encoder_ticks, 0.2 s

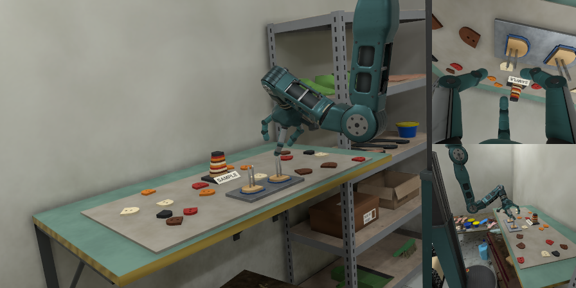R joints -10 0 123 -48 -110 -71, 445 -40 136, 51 -10 -86, 33 94 8, 68, tips 0 -42 152, 36 21 152, -37 21 152. Torso joints 833. Base. Camera -428 905 409, 77 -61 -20, -64 -76 -11
1930,2052,3442,1498,797,1244,68,0,-42,152,36,21,152,-37,21,152,833,0,0,2048

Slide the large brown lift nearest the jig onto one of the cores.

1940,2006,3474,1547,798,1509,68,0,-42,152,37,21,152,-37,21,152,833,0,0,2048
